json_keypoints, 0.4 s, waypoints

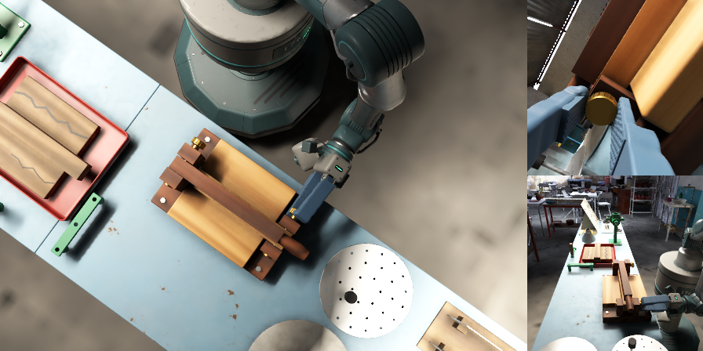R 468 -320 63, 17 -99 0, -27 -5 -96, 28. Base. Camera 437 -390 1314, -6 6 -100, 71 71 0
{"arm": {"points": [447.1, -202.0, 63.0, 474.2, -319.1, 86.5, 461.1, -321.4, 39.9]}, "base": [0.0, 0.0, 0.000]}

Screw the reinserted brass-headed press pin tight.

{"arm": {"points": [458.2, -200.1, 67.6, 467.4, -320.3, 83.8, 490.6, -316.3, 52.9]}}
